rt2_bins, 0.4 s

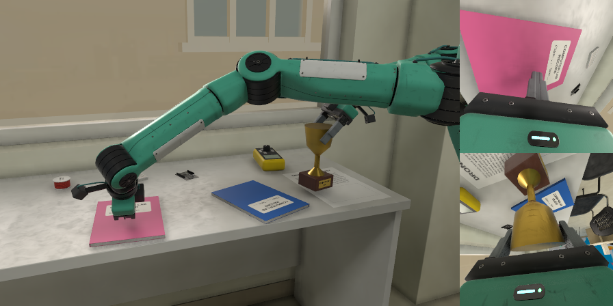R 423 338 930, 7 67 -74, -99 10 -1, 87. L 381 900 785, 60 -9 -79, 78 -13 61, 0. Camera -514 945 1198, 90 -32 -29, -33 -94 0

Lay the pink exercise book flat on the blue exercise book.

0 128 128 128 128 128 128 76 128 128 125 128 128 128 254
